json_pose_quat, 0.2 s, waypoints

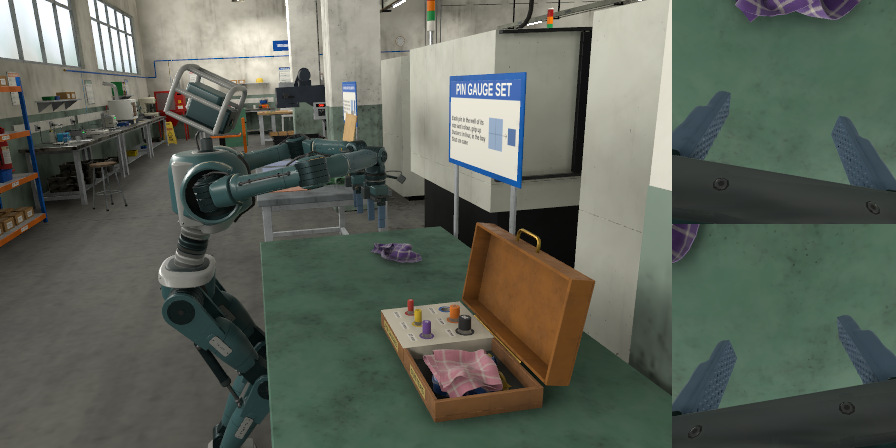R 549 -139 200, 0 1 -100, 11 -99 -1, 88. L 533 80 197, 0 1 -100, -8 -100 -1, 88. Base. Camera 187 -1750 634, 14 96 -26, 99 -15 -5
{"right": {"position": [0.549, -0.139, 0.200], "rotation": [0.005, -0.998, -0.055, 0.002], "gripper": 0.088}, "left": {"position": [0.533, 0.080, 0.197], "rotation": [0.003, -0.999, 0.040, 0.001], "gripper": 0.088}, "base": [0.000, 0.000, 0.000]}

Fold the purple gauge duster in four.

{"right": {"position": [0.549, -0.140, 0.200]}, "left": {"position": [0.533, 0.079, 0.198]}, "base": [0.000, 0.022, 0.000]}
